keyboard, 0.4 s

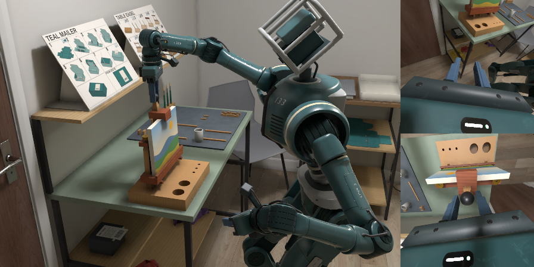R -176 474 1451, 0 100 1, -14 1 -99, 38. L 70 668 967, -48 48 73, 83 1 55, 32. Base. Camera 835, -1 39 92, 100 3 0

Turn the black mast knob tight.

R> x38
